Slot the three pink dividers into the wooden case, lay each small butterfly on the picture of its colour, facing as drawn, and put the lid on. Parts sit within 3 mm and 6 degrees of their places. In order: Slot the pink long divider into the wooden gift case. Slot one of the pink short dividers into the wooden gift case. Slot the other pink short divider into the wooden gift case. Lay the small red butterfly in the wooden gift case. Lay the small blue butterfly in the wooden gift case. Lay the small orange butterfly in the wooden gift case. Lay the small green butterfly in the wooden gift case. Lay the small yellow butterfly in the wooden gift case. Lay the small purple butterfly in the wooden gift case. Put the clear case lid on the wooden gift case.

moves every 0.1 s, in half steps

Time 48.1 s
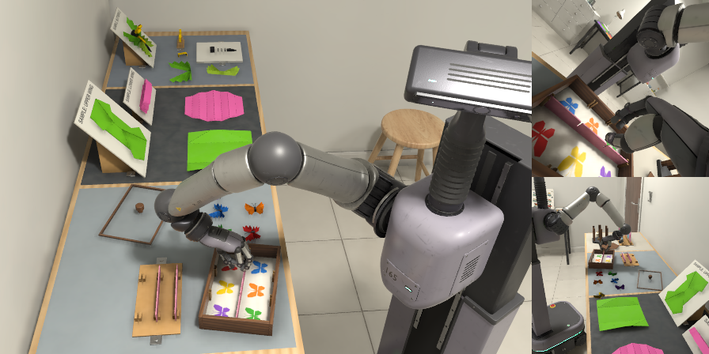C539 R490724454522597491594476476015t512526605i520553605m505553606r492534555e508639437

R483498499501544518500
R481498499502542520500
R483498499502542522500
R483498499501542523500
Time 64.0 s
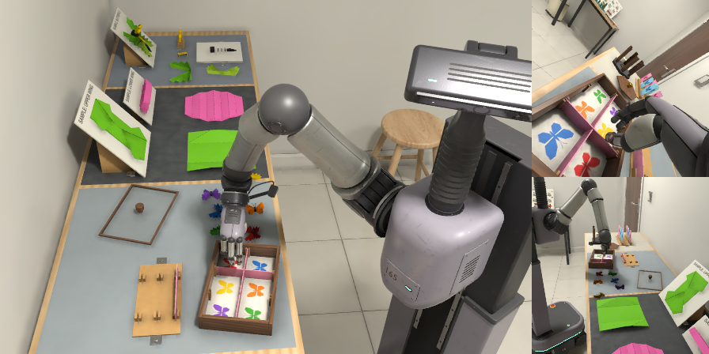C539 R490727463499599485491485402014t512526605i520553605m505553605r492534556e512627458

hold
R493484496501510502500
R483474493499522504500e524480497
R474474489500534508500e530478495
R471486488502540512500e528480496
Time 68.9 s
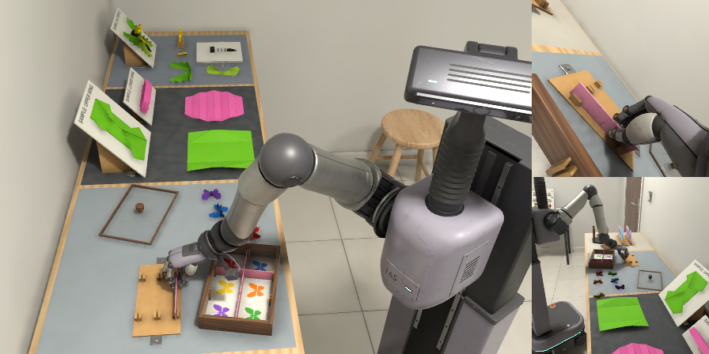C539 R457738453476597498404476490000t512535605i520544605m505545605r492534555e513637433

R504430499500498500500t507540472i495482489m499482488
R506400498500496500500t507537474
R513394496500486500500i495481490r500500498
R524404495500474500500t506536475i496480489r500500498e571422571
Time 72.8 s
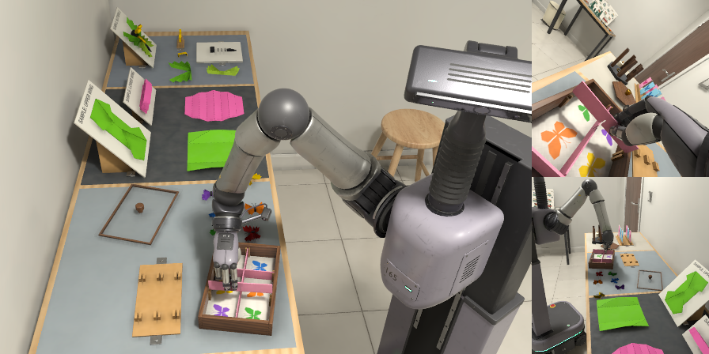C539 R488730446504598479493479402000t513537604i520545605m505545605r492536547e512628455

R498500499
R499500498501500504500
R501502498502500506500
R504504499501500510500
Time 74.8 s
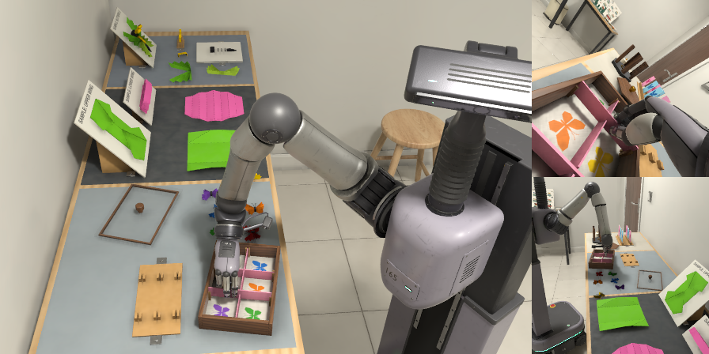C539 R488737446499598479495479402000t513537604i520545605m505545604r491536547e508631457

R502516499
R502510499
hold
hold
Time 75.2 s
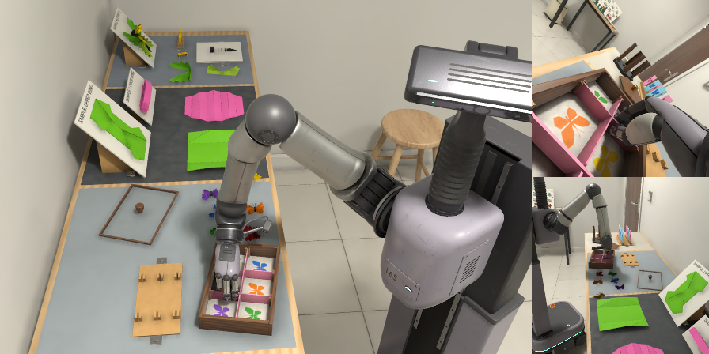C539 R488739446499598480495479402000t512537604i520545605m505545604r491536547e506633458

Rt503528485i496485493m499486492
Rt501510496i499495498m500495498
Rt500499500i499501500m500501500
R502502499t500499500i497503500m500502500
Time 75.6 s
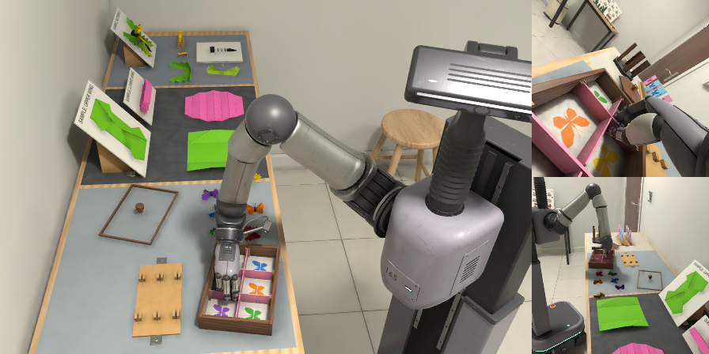C539 R488739446499598480495479402000t513535604i521547605m505546605r491536547e506633458

Rt500497500i499503500m500503500
Rt500496500i500504500m500504500
Rt500492500i500506500m500506500r500499504
Ri500504500m500504500r501497505
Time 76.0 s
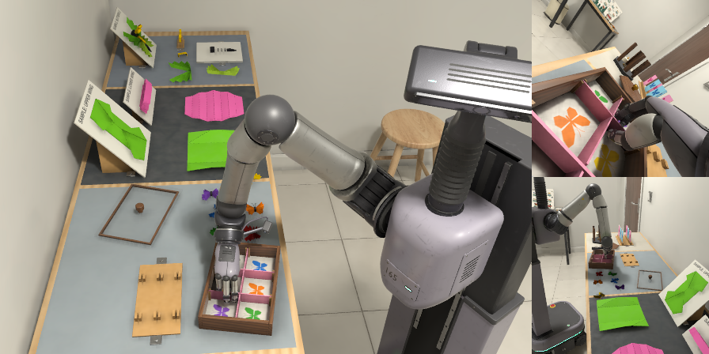C539 R488739446499598480495480402010t513529604i520552605m505551605r491536549e506633459

Rr501498505
Rr500499504
R502496499r500500504
R502484499
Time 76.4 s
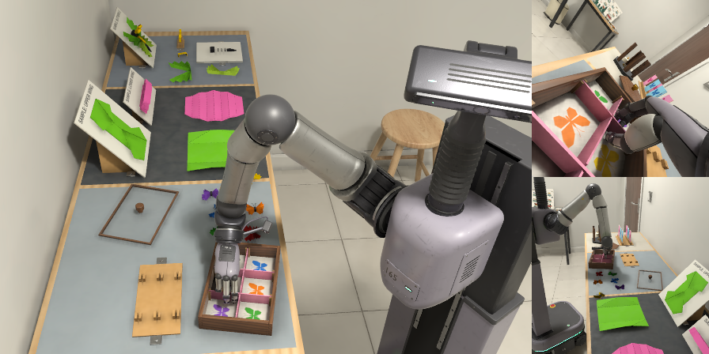C539 R488739446499598480495480402014t513526604i520553605m505552605r492534554e506633459

R502468499
R502450499
R502438499
R502432499
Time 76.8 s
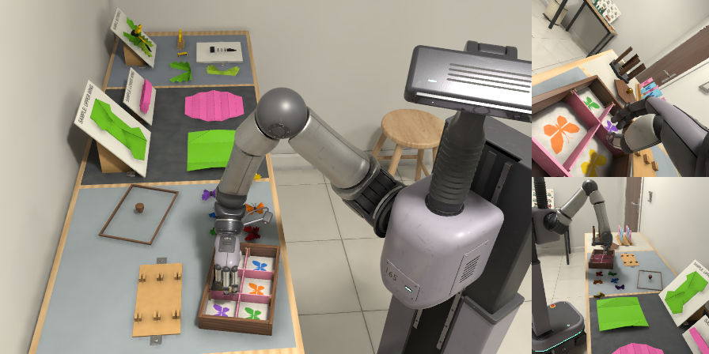C539 R488731446499598480495480402014t513526604i520553605m505552605r492534555e511628457

R502434499
R501454498
hold
hold
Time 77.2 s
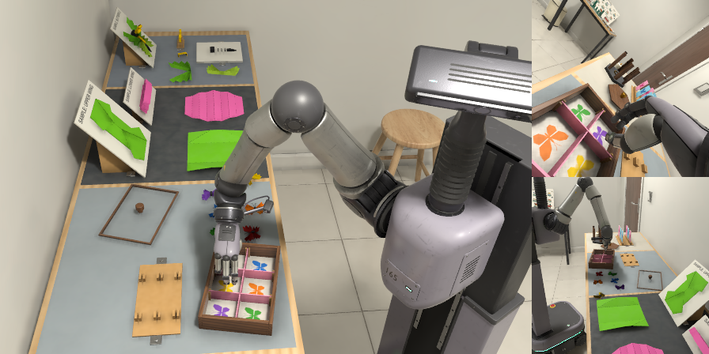C539 R488724446499598480494480402014t513526604i520553605m505552605r492534555e517623454

hold
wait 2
Rt500499501i500502501
Rt500491502i499511502m499495497
Rt499479502i498523502m499485480
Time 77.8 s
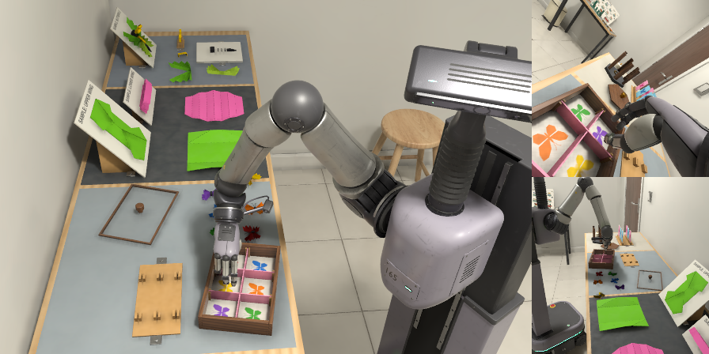C539 R488724446499598480495480402021t513521606i520560607m505549603r492534555e517623454

Rt500470499i496530499m500484466
Rt500472497i493525496m501493467
R502498499m501499481
Rm500499492
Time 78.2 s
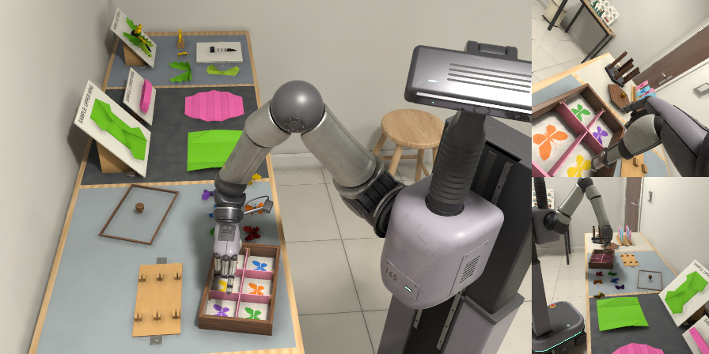C539 R488724446499598480495480402058t512491604i513587605m505537567r492534555e517623454

Rm500500495
hold
hold
B500502497
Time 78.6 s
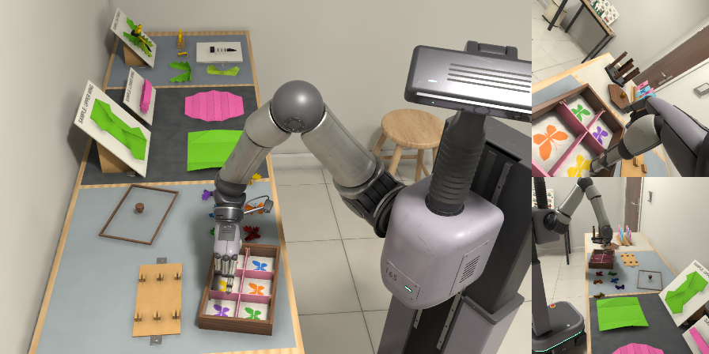C539 R488724446499598480495480402060t512489603i513587604m505537562r492534555e517623454

B502508487
B504517472
B507527457
B508535445
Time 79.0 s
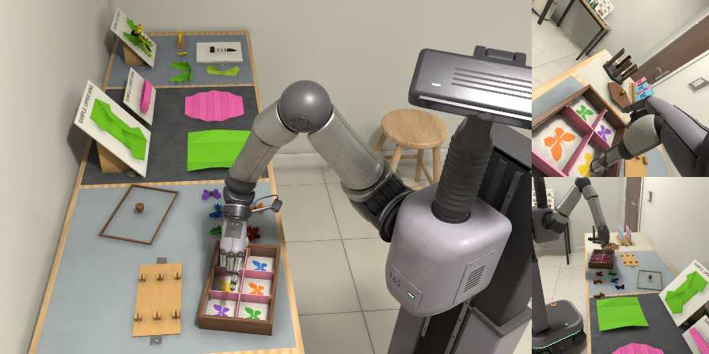C539 R492724448497598480485479403060t512489603i513587604m505537562r492534555e521623454

B510541436
B512544430
B513546426
B513546425
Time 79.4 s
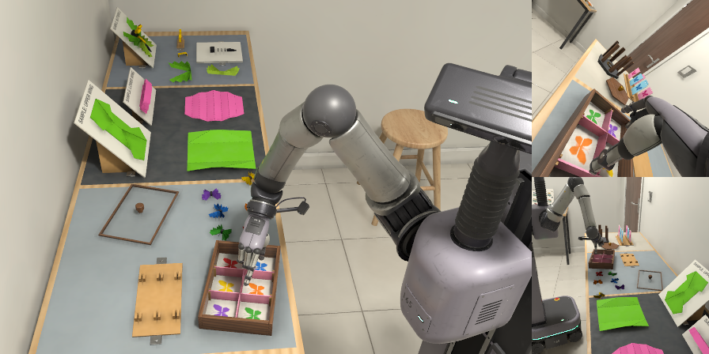C539 R501724451493598481466479408060t512489603i513587604m505537562r492534555e531623451

B512544428
B511540435
B509535444
B507528456
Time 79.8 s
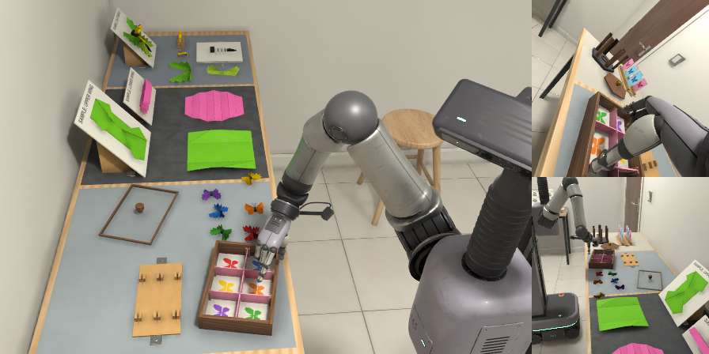C539 R510724452490598482449480416060t512489603i513587604m505537562r492534555e539623447

B505519469
B502510484
hold
hold
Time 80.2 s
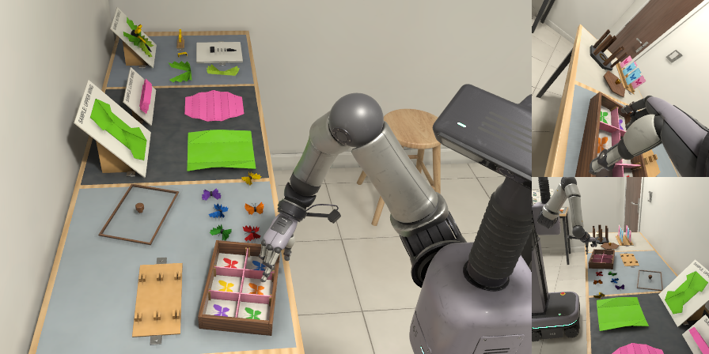C539 R512724452489598483446480418060t512489603i513587604m505537562r492534555e542623445

hold
hold
hold
E498500
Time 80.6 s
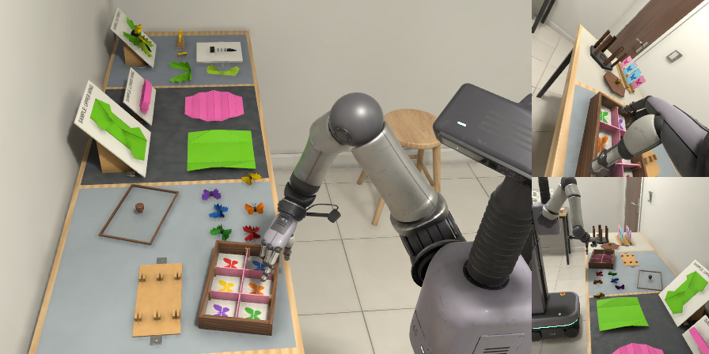C539 R512724452489598483446480418060t512489603i513587604m505537562r492534555e542623445

E483503
E456508
E422514
E390519
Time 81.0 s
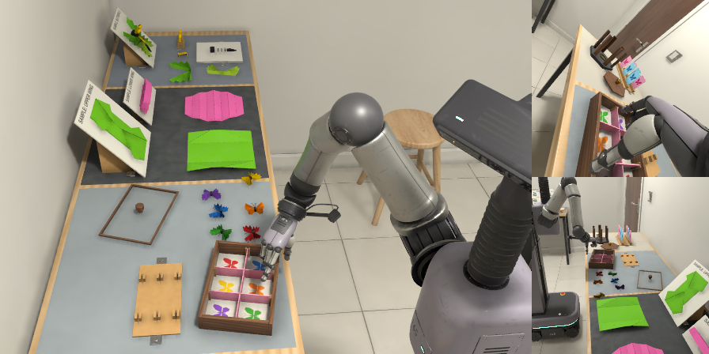C539 R512724452489598483446480418060t512489603i513587604m505537562r492534555e542623445

E366523
E351526
E347527
E355525
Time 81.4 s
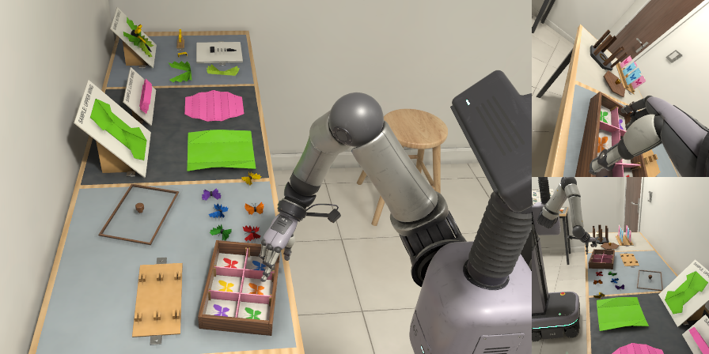C539 R512724452489598483446480418060t512489603i513587604m505537562r492534555e542623445

E375522
E404517
E439511
hold
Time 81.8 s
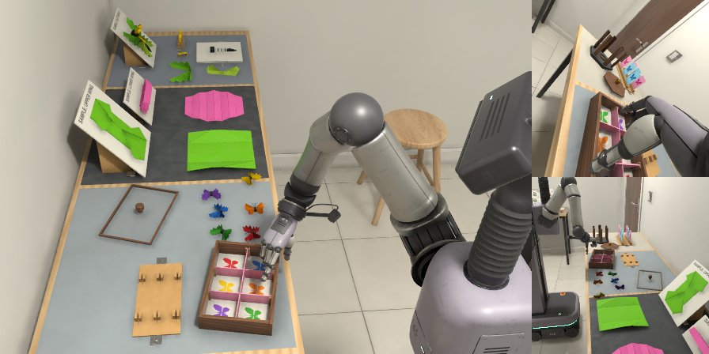C539 R512724452489598483446480418060t512489603i513587604m505537562r492534555e542623445

hold
hold
hold
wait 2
R494498522504512500500t500502501i500497501
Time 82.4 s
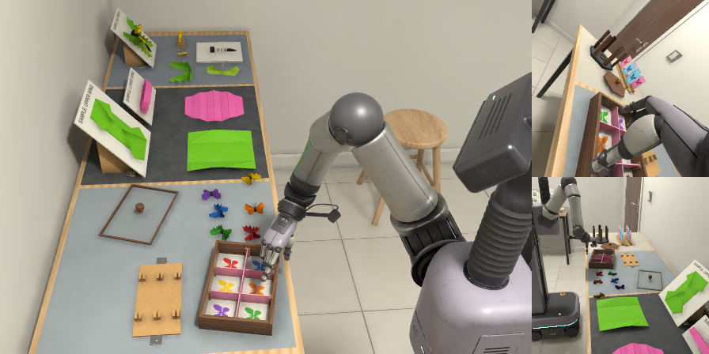C539 R512724452489598483446480418060t512489603i513587604m505537562r492534555e542623445

R486496546507526501500t500511501i500489501
R483496569512538500500t500511501i500488500
R480498577512544500500t500512500i500490499
R479498582512546500500t500511500i500490500
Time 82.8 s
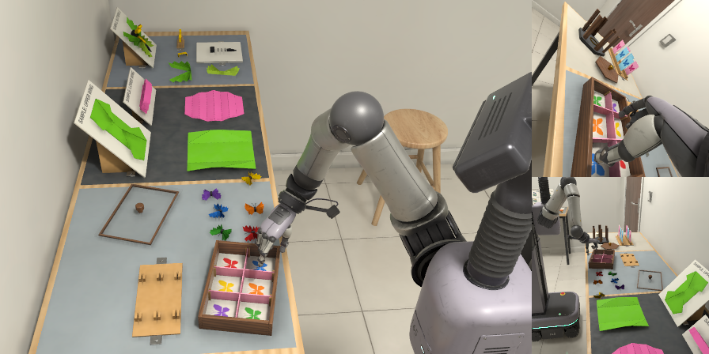C539 R509723462486599490432483429042t512501605i513574605m505537562r492534555e542623446

R475498584511546499500t500512500i500487500
R476498586508548498500t500512500i500488500
R474498587505548497500t500510500i500489500
R474498587502548495500t500509500i500495500
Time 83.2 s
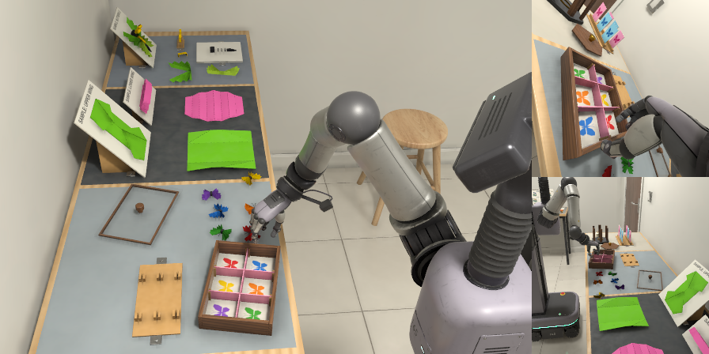C539 R505723477486599499415487450021t512515605i513560605m505537562r492534555e541625449

R474498587500546491500t500502500i500499500
R474504587498546488500t501509498i501488497m500500499r500500499
R475512584497544486500t500502500i500498500m500499500r500500501
R479538571496536489500t501509498i501492498r500500499
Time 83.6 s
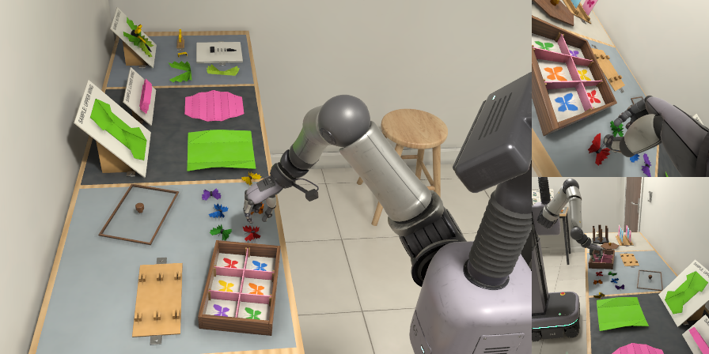C539 R500724493493600500404493474010t513522604i513552604m505537562r492534555e537629452

R485558552498528492500t502520494i503483494m500500498r500500498
R491552530500518496500t500502500i500499500m500501500r500499500
Rt499494502i498509502m500500501r500500501
hold
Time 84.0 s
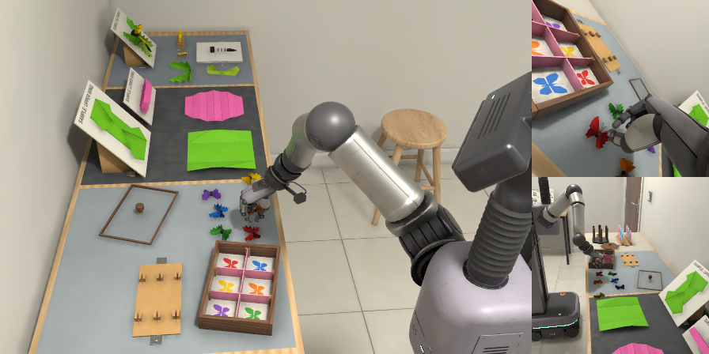C539 R498732500497600500401497487002t513528603i514549604m505537562r492533555e533635457

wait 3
Rt500499500
hold
hold
R501520497e501510518
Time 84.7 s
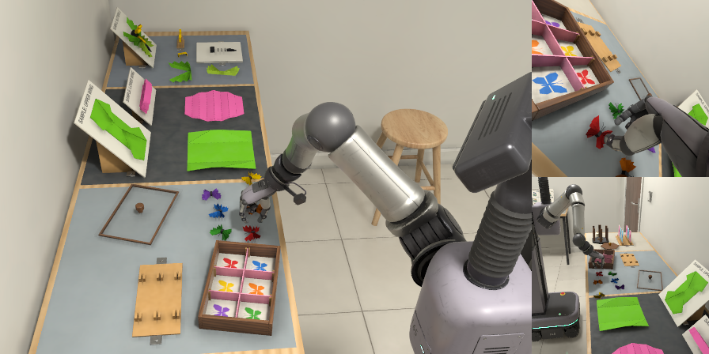C539 R498733500497600500401497487011t513523604i513555605m505536563r492534555e533635457

R500540496498498501500
R500552496
R501546497
R501528497
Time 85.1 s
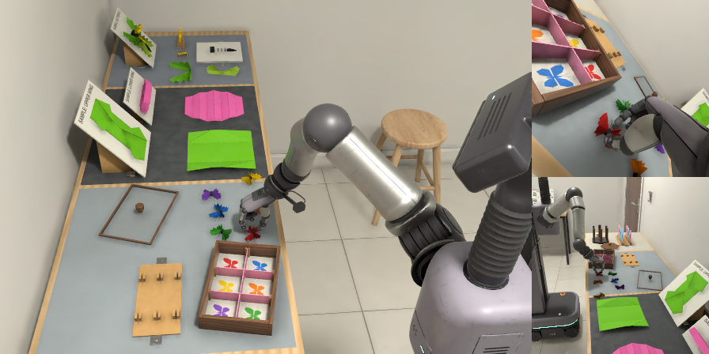C539 R498740499497600499401496487011t513522604i513555605m505536563r492534555e532639461

R501512497
hold
hold
Rt500504500i500498500
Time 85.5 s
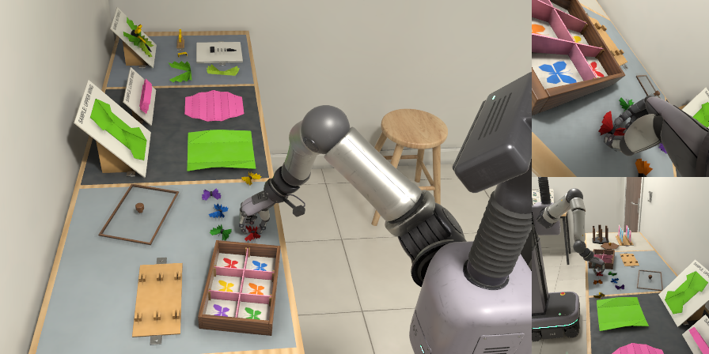C539 R498742499496600499401496487011t513523604i513555605m505536563r492534555e532640462

Rt500505500i500497500
hold
Rt500504500i500497500
Rt500504500i500497500
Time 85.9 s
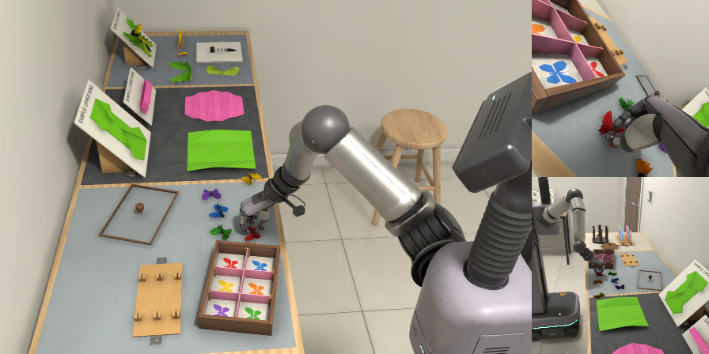C539 R498742499496600499401496487004t513528604i513552605m505536563r492534555e532640462

Ri500497500
Ri500497500
Ri500501500
R502496499i500500499m500500499r500500499
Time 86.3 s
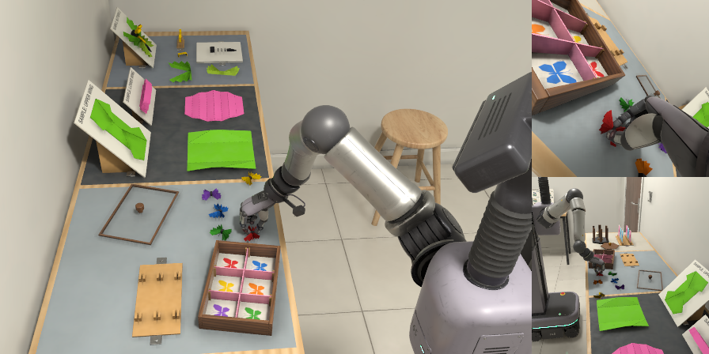C539 R498742499496600499401496487001t513530605i513551605m505536563r492534555e532640462

R502482499t500502500i500499500m500500498
R502464499
R501442497r500500499
R501432497t500502499i500498499
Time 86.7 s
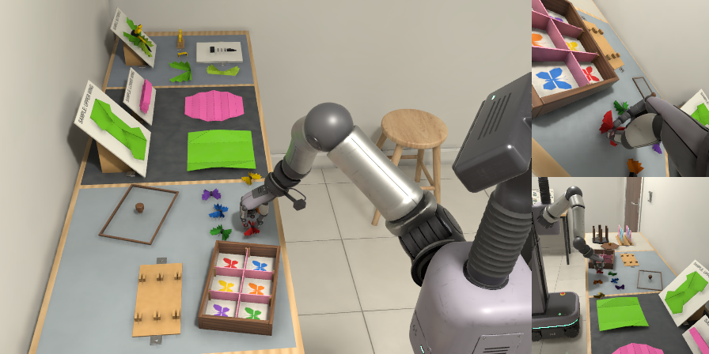C539 R498735499496600499401496487001t513530605i513551605m505536561r492534554e533637460

R501448497
R502472499t500502499
R500490500i500498500
Rm500500499
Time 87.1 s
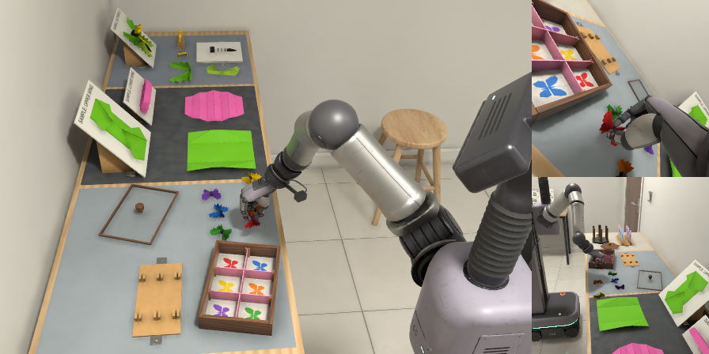C539 R498730499496600499401496487000t513531604i513550605m505536561r492534554e534634457

hold
R501498497
R499482494
R498452488502502499500
